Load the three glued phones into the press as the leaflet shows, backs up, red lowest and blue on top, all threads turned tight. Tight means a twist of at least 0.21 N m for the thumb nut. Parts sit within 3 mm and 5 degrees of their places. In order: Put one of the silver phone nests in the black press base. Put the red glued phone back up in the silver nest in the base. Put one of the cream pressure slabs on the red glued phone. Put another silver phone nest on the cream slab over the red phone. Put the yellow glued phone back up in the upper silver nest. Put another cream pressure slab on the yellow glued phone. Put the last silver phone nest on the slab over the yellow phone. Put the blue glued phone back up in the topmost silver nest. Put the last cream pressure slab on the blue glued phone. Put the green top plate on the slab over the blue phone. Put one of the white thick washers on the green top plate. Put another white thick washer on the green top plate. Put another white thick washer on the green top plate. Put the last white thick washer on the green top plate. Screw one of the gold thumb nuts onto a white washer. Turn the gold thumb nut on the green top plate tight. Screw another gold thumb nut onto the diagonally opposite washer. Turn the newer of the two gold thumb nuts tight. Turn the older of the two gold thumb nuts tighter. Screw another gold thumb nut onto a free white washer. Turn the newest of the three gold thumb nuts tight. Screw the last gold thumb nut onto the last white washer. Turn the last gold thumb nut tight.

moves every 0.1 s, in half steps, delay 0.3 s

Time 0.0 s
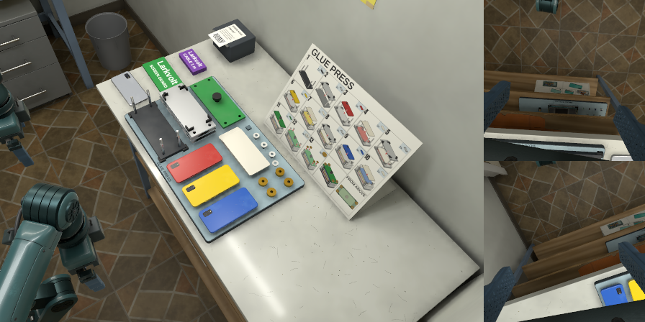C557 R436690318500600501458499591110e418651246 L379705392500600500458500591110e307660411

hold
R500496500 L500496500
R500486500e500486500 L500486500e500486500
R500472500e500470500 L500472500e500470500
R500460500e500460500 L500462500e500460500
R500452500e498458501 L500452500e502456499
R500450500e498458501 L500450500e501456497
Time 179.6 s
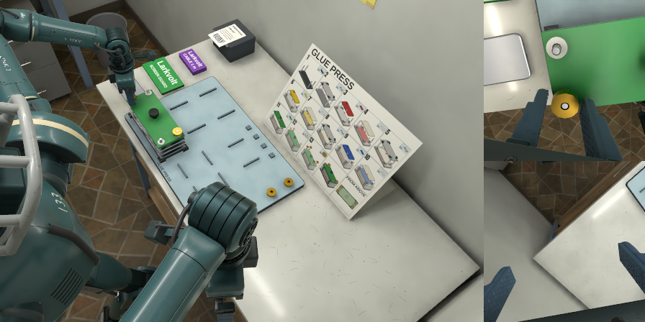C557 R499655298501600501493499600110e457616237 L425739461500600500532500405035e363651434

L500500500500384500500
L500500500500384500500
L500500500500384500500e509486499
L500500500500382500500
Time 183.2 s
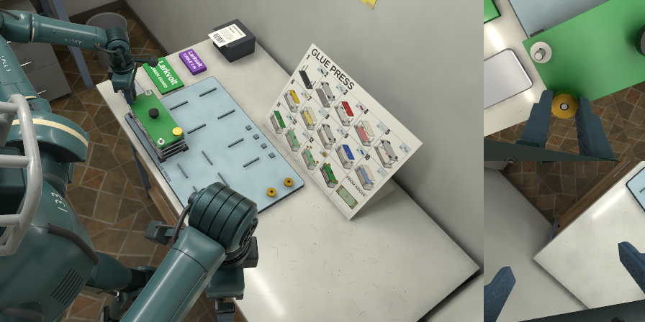C557 R499656298501600501493499600110e457616237 L425740461500600500472499404025e362653434

L500500500500616500500
L500500500500618500500e496510501
L500500500500620500500
L500500500500618500500
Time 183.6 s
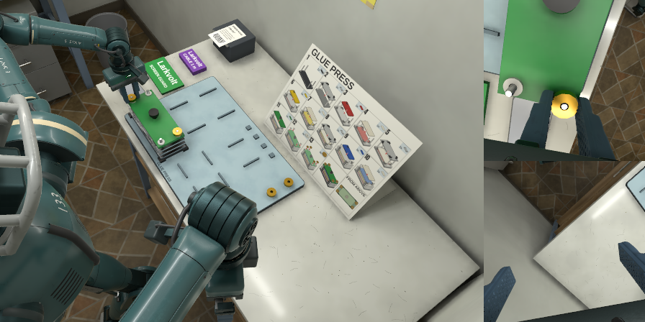C557 R499655298501600501493499600110e457616237 L425740461499600500413499451025e362655435

L500500500500618500500e494510499
L500500500500618500500
L500500500500610500500
L500498500500570500500
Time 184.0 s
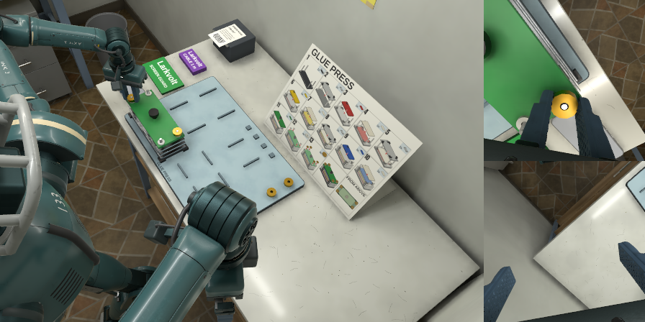C557 R499655298501600501493499600110e457616237 L425740461499600500407500537025e361656435

hold
L500498500500504500500
hold
L500498500500500500510
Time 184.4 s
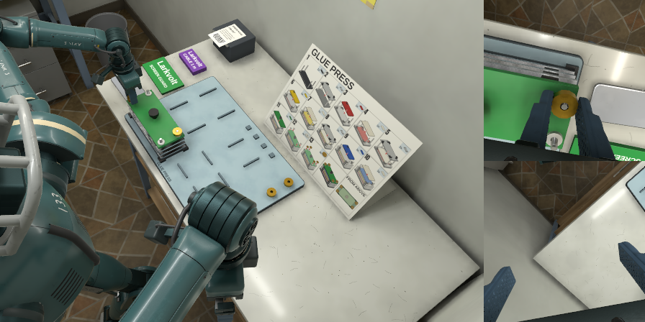C557 R499655298501600501493499600110e457616237 L425740461499600500447500585025e360658434

hold
hold
hold
L500502500500492500500
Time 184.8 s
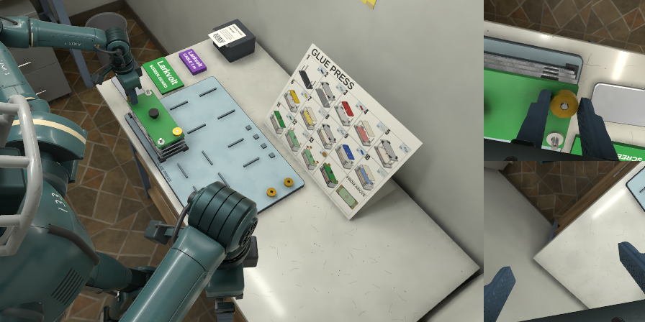C557 R499655298501600501493499600110e457616237 L425740461500600500447500585034e360658434

L500502500500454500500e498504501
L500500500500412500500
L500500500500394500500
L500500500500390500500e502494499
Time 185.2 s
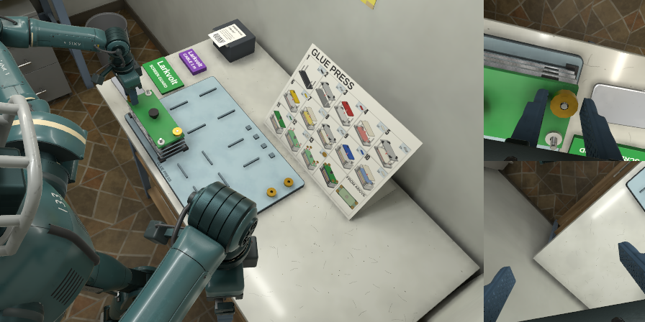C557 R499655298501600501493499600110e457616237 L425740461499600500441500581035e360657434

L500500500500392500500
L500500500500390500500
L498500501500390500500e502492499
L500500500500390500500
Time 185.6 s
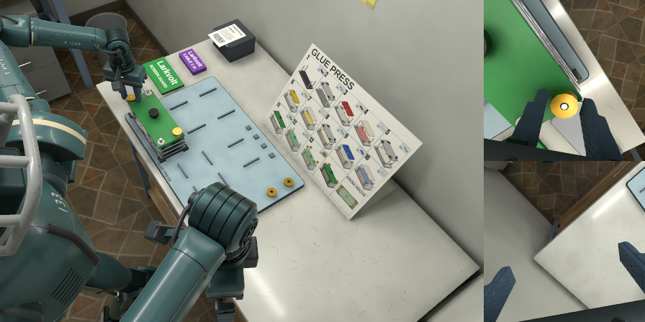C557 R499656298501600501493499600110e457616237 L425740461499600500401499515035e361657435

L500500500500390500500
L500500500500390500500e502492499
L500500500502392499500
L500500500502392499500
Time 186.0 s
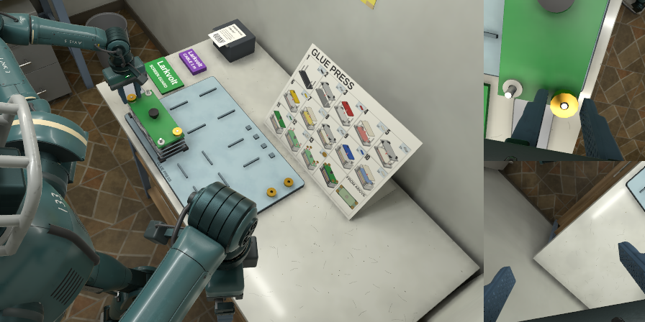C557 R499655298501600501493499600110e457616237 L425740461499600500423499436035e362655435

L500500500500388500500e506494501
L500500500500388500500
L500500500500390500500
L500500500500390500500e507488500
